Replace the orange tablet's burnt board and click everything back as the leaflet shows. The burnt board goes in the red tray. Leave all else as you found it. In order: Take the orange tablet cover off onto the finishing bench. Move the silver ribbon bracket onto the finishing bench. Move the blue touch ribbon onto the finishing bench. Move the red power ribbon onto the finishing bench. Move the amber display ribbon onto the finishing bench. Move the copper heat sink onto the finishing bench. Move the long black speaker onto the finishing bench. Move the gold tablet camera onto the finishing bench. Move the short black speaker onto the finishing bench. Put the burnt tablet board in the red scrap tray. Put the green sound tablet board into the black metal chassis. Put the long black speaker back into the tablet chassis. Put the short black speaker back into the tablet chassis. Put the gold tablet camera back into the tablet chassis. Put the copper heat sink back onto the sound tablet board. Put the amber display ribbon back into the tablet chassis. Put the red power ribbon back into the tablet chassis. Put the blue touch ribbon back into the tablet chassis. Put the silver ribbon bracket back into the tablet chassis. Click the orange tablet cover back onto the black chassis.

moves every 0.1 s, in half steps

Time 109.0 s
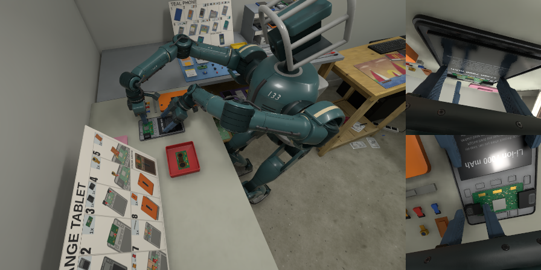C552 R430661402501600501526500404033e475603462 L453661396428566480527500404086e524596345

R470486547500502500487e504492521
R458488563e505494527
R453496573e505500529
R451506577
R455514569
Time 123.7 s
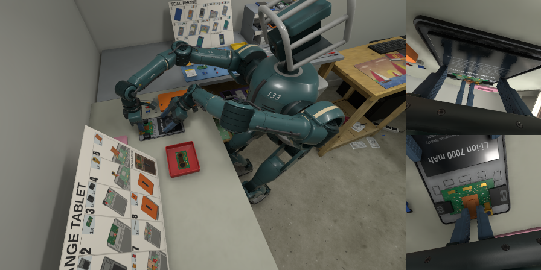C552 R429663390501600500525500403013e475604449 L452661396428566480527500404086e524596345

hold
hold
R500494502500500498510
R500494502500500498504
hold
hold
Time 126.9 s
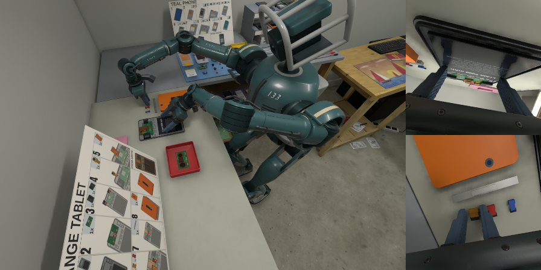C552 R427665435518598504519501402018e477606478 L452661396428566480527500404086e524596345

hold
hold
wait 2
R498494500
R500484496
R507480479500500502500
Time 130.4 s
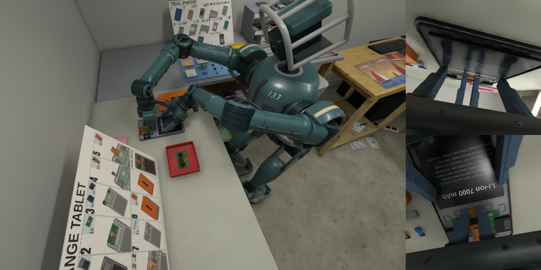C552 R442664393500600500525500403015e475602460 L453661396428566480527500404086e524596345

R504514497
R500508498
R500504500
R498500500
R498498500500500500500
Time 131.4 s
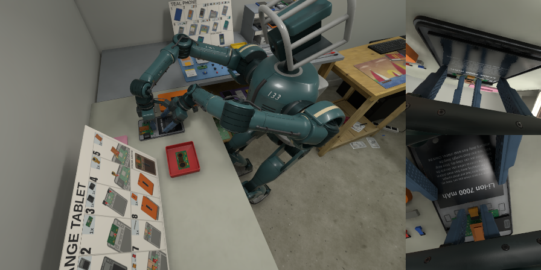C552 R442664393501600501525500403025e475602460 L453661396428566480527500404086e524596345

hold
R498498500
R500490500
R495484509500500498500
R489486527500500496500e504490517
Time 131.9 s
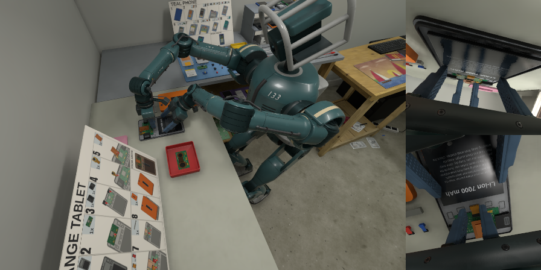C552 R442661394502600501525500403022e475601460 L453661396428566480527500404086e524596345

R480488546501500492496
R472488565501500490500
R469492577503500488500
R468498581503500488500
R468506579503500488500
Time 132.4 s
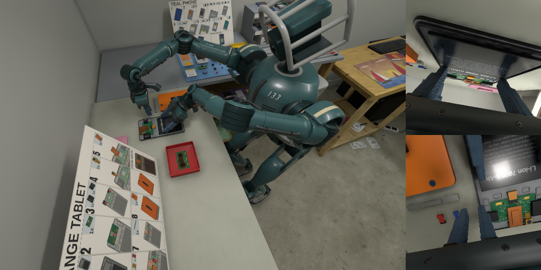C552 R434659413511599502525499403018e476601468 L452661396428566480527500404086e524596345

R466512581503500488500
R469516571503500488500
R477516556501500490500
R486516537
R492518517
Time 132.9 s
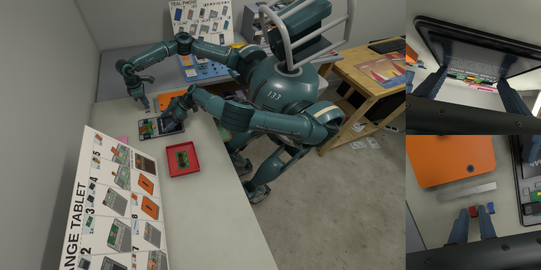C552 R429662427518598503525499403018e476605473 L452661396428566480527500404086e524596345

R496514503502500500500
R498508498
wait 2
R498502500
R498504500
R500508500502498500500
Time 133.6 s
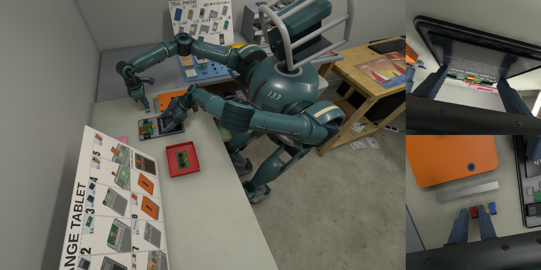C552 R428664427518598504525499403018e476606473 L452661396428566480527500404086e524596345

R500510500e500492496
R500508498e498496496
R498504500e498500498
hold
R498502500500500500482
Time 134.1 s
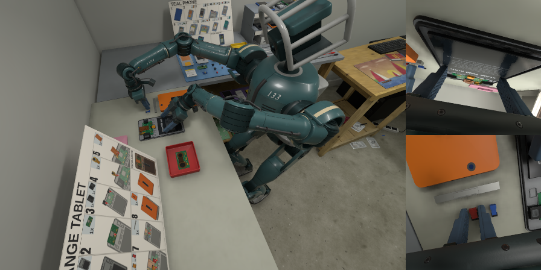C552 R429665427518598505526500403018e476606473 L452661396428566480527500404086e524596345

hold
hold
hold
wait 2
R500494502
R500484498
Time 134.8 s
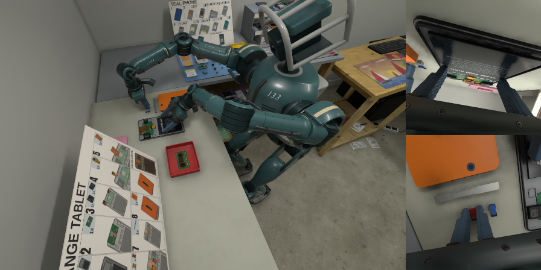C552 R429665427518598505526500404012e476606473 L452661396428566480527500404086e524596345

R506478483500500502500
R515480461499500506500
R523480438497500510500
R529480423496502514500
R533492413496502516500
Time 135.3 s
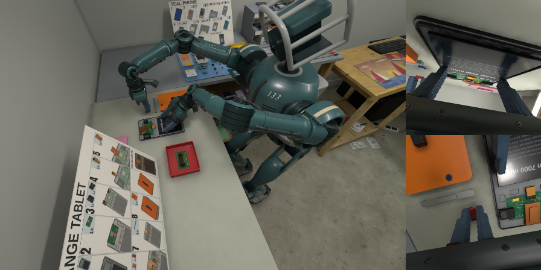C552 R434659415511599504526501403012e476602470 L452661396428566480527500404086e524596345

R533506413496500516500
R527514429495500511500e499490474
R518516448495500507500
R509518473498500504500
R503520490
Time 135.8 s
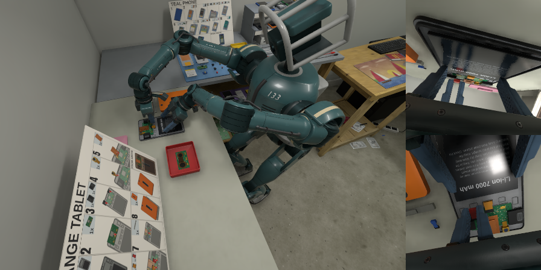C552 R440661399501600501525500403012e476600464 L453661396428566480527500404086e524596345

hold
R498506500
hold
hold
R498504502
R498506502
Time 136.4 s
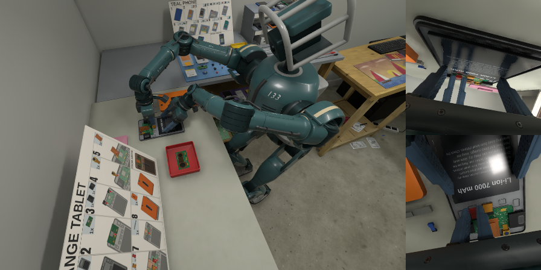C552 R440663399501600501525500403012e476601464 L453661396428566480527500404086e524596345

R498508502
R498508500
R498510500500500502500
R498512500
R498516500500500500500
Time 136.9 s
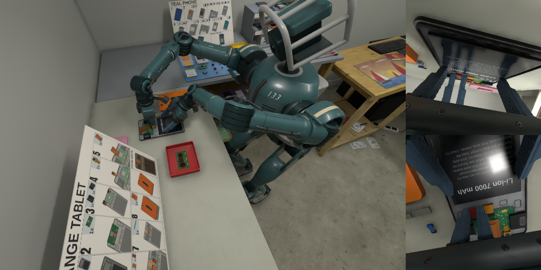C552 R440664399500600500525500403012e476601465 L453661396428566480527500404086e524596345

R500522500
R502522498
R506522497
R506520497
R507516495
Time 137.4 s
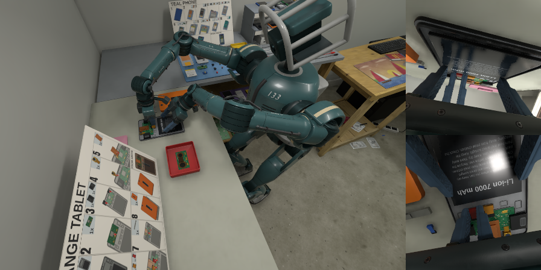C552 R440665399499600501525501403012e476601465 L453661396428566480527500404086e524596345

R504512497
R502506498
R500502500
R498498500
R498496500
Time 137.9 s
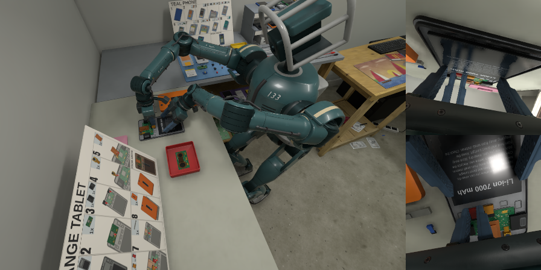C552 R440665399500600501525500403012e476602465 L452661396428566480527500404086e524596345

hold
hold
hold
R498496500500500500510
R498496500500500500503
hold
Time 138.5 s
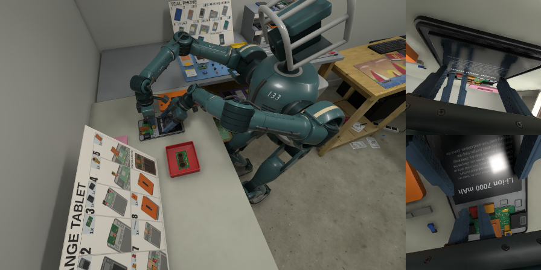C552 R440664399500600500525500403015e476601465 L452661396428566480527500404086e524596345

R500492500
R498486504500500498500
R489482521501500494500
R479482542503500488500
R466490566504500482500
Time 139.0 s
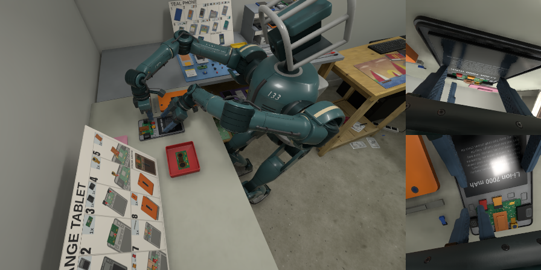C552 R437659405506600502525500403015e476601466 L453661396428566480527500404086e524596345

R460500582504500480500
R465514574504500480500
R474522553506498487500
R485524526503498492500
R493520509
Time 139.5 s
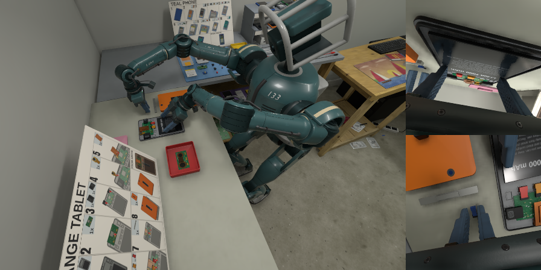C552 R430663419519598505526500403015e475605468 L452661396428566480527500404086e524596345

hold
hold
hold
R500506498
R500510498498502500500
R500510500
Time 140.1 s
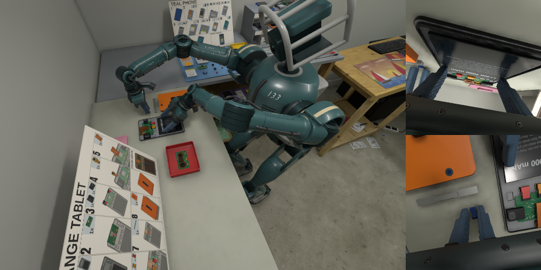C552 R430665419518598504526499403015e475606468 L452661396428566480527500404086e524596345

R500508500
hold
hold
R498502500500500500485
hold
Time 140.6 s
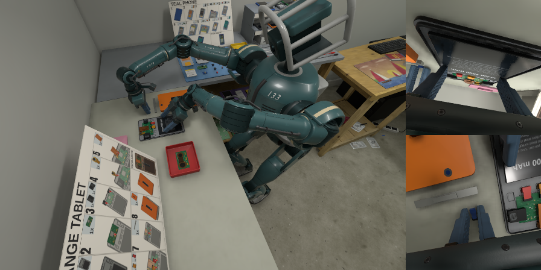C552 R431665419518598504525499403014e475607469 L452661396428566480527500404086e524596345

hold
hold
hold
hold
R498492500e502488498
R500484496
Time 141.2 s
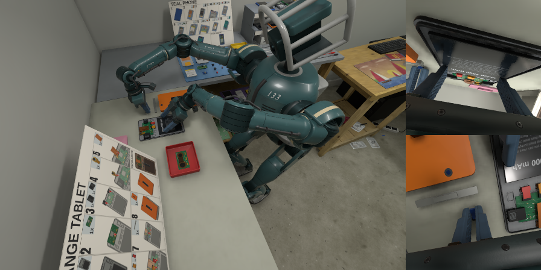C552 R431664419518598504525499403009e475606468 L452661396428566480527500404086e524596345

R507478479500500504500
R515478456499500506500
R525476428499500510500
R533482409498500514500
R538492402496500516500
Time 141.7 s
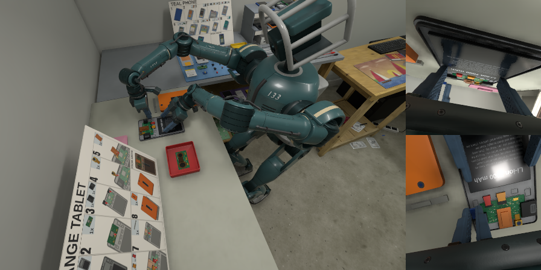C552 R437659402509600503525500403009e475601463 L452661396428566480527500404086e524596345

R538504402496500516500
R530514417497500512500e501490454
R521520438497500508500
R512520469498500504500
R503520490
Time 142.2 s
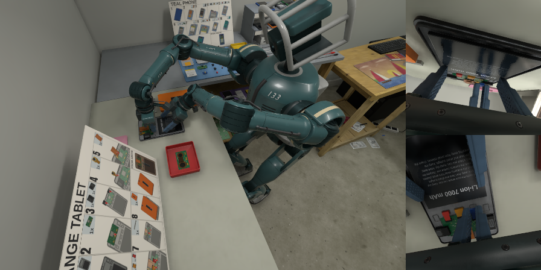C552 R444662386501600501525500403009e476600454 L452661396428566480527500404086e524596345

R498514500
R498506502500500500500
hold
hold
R498504500
R498506498
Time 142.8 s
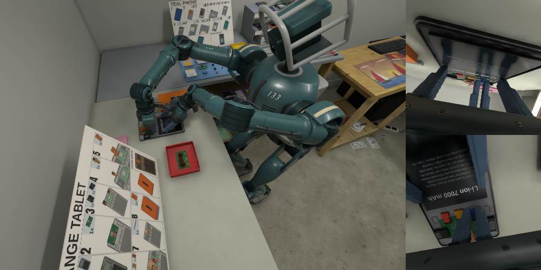C552 R444663387501600500525500403009e475601454 L452661396428566480527500404086e524596345

R498508498
R498508500
R498510500
R498512500
R498518500
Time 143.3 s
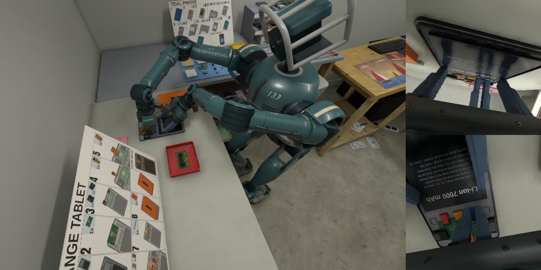C552 R444664386501600500525500403009e475601454 L453661396428566480527500404086e524596345

R500522502
R501524506
R503522508
R503520508
R503516508
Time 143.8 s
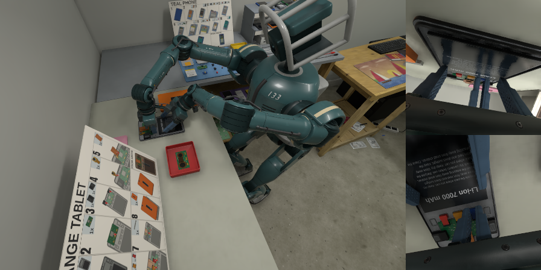C552 R444665387500600499525499403009e475601455 L453661395428566480527500404086e524596345

R501512506
R500508504
R500502502
R498498502
hold
